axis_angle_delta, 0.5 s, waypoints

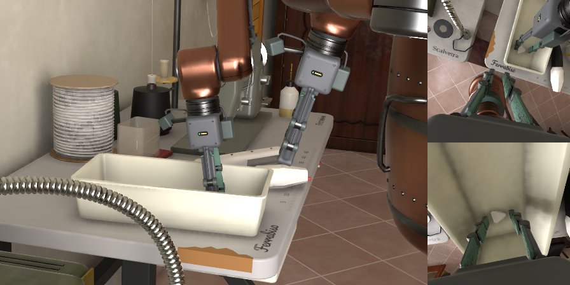R 353 -373 36, -15 10 -98, -61 -79 1, 57. L 320 -203 187, 15 -22 -96, -65 -76 7, 26. Camera 1044 731 519, -50 -82 -27, -86 51 4

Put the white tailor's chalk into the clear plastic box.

right position: -0.1 0.0 -0.7; rotation: 0.55 -0.50 -0.67 0.3; gripper: 3.6
